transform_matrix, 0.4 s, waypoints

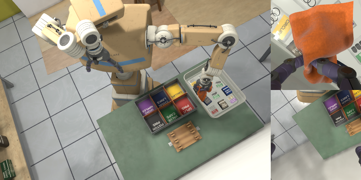R 254 45 618, 9 0 -100, 0 100 0, 126, tips 0 -74 146, 0 74 147. L 96 530 50, 0 1 -100, 19 98 1, 2, tips 0 -2 144, 0 -21 145. Base. Camera 658 330 1440, -36 -16 -92, -10 99 -13
right matrix: -0.996 0.001 0.094 0.254 0.001 1.000 -0.001 0.045 -0.094 -0.001 -0.996 0.618; gripper: 0.126; thumb: 0.000 -0.074 0.146; index: 0.000 0.074 0.147
left matrix: -0.982 0.189 0.002 0.096 0.189 0.982 0.006 0.530 -0.001 0.007 -1.000 0.050; gripper: 0.002; thumb: 0.000 -0.002 0.144; index: 0.000 -0.021 0.145
base: 0.000 0.000 0.000

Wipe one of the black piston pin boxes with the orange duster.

right matrix: -0.995 0.001 0.095 0.254 0.001 1.000 -0.001 0.044 -0.095 -0.001 -0.995 0.618
left matrix: -0.982 0.190 0.002 0.067 0.190 0.982 0.007 0.508 -0.001 0.007 -1.000 0.049; gripper: 0.000; thumb: 0.000 -0.014 0.137; index: 0.000 -0.002 0.138
